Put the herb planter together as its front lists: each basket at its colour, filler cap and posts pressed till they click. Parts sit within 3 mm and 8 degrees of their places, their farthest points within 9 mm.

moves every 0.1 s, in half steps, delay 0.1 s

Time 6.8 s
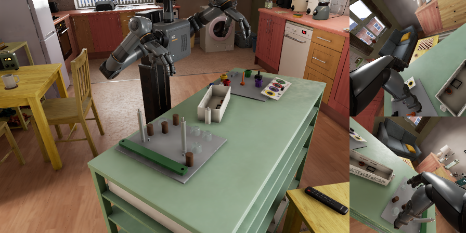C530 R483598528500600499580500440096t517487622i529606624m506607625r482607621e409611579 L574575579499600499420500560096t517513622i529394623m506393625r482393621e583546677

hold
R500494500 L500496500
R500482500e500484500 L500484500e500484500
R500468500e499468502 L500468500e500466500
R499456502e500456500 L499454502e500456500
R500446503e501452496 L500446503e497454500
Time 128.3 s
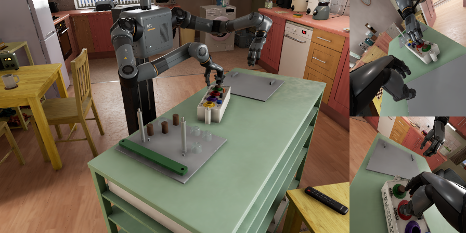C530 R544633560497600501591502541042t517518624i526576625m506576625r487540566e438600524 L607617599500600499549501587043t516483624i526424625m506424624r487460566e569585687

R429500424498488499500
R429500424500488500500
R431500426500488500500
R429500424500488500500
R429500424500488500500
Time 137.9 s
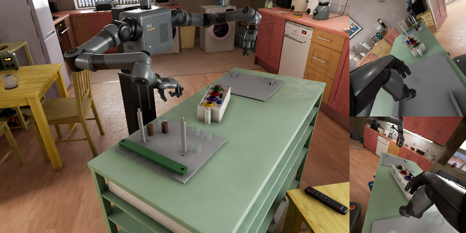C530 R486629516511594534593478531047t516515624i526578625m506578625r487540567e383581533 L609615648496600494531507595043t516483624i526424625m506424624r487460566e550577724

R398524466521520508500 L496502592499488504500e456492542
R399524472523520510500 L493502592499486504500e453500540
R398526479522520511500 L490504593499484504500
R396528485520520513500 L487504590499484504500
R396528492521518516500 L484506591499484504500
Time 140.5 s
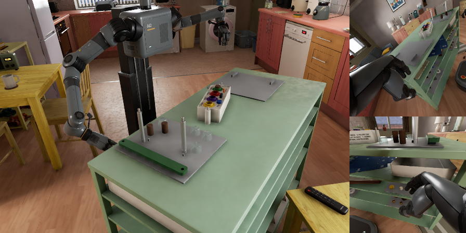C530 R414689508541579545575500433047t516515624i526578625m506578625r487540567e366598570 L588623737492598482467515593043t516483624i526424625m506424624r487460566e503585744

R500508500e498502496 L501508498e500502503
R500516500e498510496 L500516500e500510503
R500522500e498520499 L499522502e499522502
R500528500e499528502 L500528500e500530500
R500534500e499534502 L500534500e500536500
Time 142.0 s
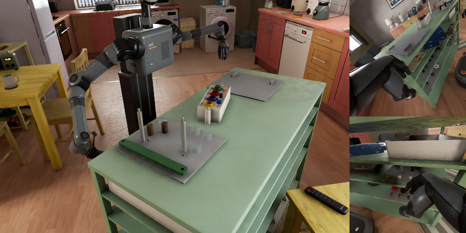C530 R414718509541579545575500433047t516515624i526578625m506578625r487540567e366626569 L588652737492598482467515593043t516483624i526424625m506424624r487460566e503613744

R500534500e500536500 L500536500e502536501
R500536500e500536500 L500538500e502536501
R500536500e500536500 L500536500e502536501
R500538500e500538500 L500536500e502538501
R501538498e500538500 L500538500e502540501
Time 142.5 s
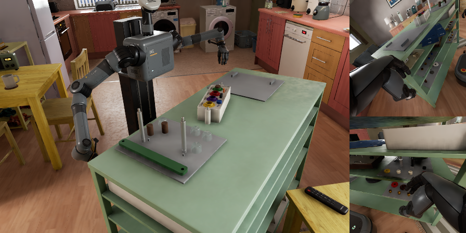C530 R414728509541579545575500433047t516515624i526578625m506578625r487540567e366637569 L588662737492598482467515593043t516483624i526424625m506424624r487460566e503623745

R501538498e500538500 L500538500e500540500
R500538500e500538500 L500538500e500538500
R500538500e500538500 L500538500e500538500
R500538500e500538500 L500538500e502538501
R500538500e500540500 L500538500e502538501
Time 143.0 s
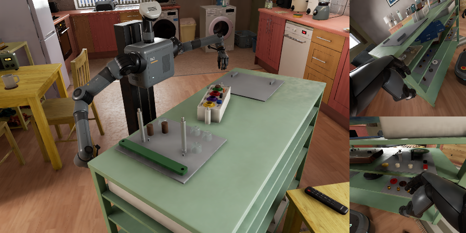C530 R414739508541579545575500433047t516515624i526578625m506578625r487540567e366647569 L588673737492598482467515593043t516483624i526424625m506424624r487460566e503634744

R500540500e500540500 L500540500e500538500
R500540500e500538500 L500540500e500540500
R500538500e500538500 L500538500e500540500
R500538500e499538502 L500538500e500538500
R500538500e499538502 L500538500e500538500
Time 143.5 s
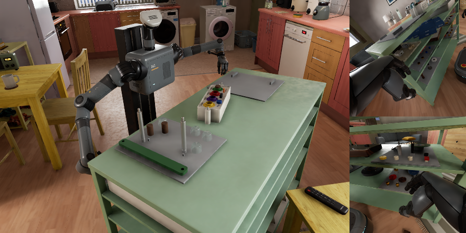C530 R414750508541579545575500433047t516515624i526578625m506578625r487540567e366658569 L588684737492598482467515593043t516483624i526424625m506424624r487460566e503644745

R500536500e499538502 L500536500e500538500
R500540500e500540500 L500540500e500540500
R500540500e500540500 L500540500e500540500
R500540500e500540500 L500540500e500540500
R500540500e500540500 L500540500e500540500
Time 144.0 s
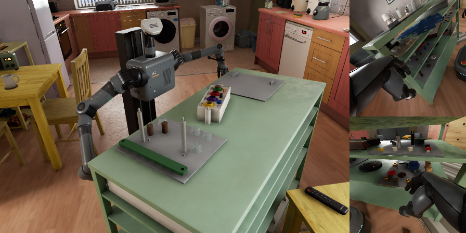C530 R414761508541579545575500433047t516515624i526578625m506578625r487540567e366669569 L588695737492598482467515593043t516483624i526424625m506424624r487460566e503655745

R500542500e500540500 L500540500e500540500
R500540500e500540500 L500540500e500540500
R500538500e500538500 L500538500e500540500
R500536500e499536502 L500536500e500538500
R500538500e500538500 L500538500e500538500
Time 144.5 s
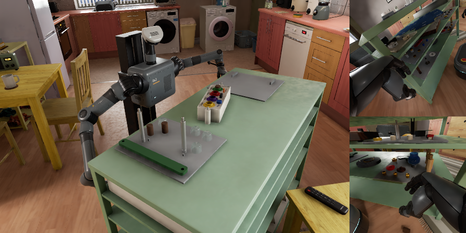C530 R414771508541579545575500433047t516515624i526578625m506578625r487540567e366680569 L588705737492598482467515593043t516483624i526424625m506424624r487460566e503666745

R500538500e500538500 L500538500e500538500
R500538500e500538500 L500538500e500538500
R500538500e500538500 L500538500e500538500
R500538500e500538500 L500538500e500538500
R500536500e497536500 L500536500e500538500
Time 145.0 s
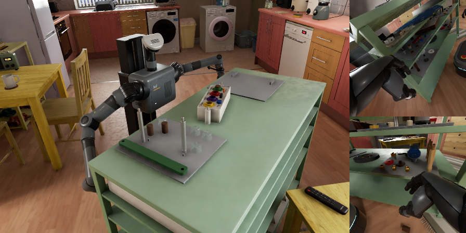C530 R414783509541579545575500433047t516515624i526578625m506578625r487540567e366690569 L588717737492598482467515593043t516483624i526424625m506424624r487460566e503677745

R500532500e496534502 L500532500e502538501
R498526499e493530502 L500526500e502534501
R498520499e496522502 L500520500e500524500
R500514500e500514500 L500514500e500514500
R502508501
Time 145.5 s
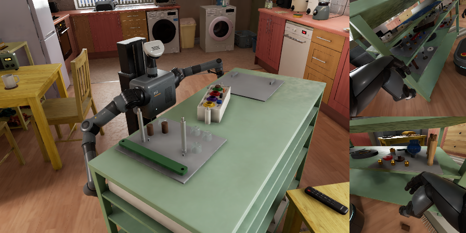C530 R414788508541579545575500433047t516515624i526578625m506578625r487540567e365697570 L588722737492598482467514593043t516483624i526424625m506424624r487460566e503684745

hold
hold
hold
R500504500 L500504500
R500510500e500510500 L500510500e500510500
R500518500e497518500 L500518500e500520500
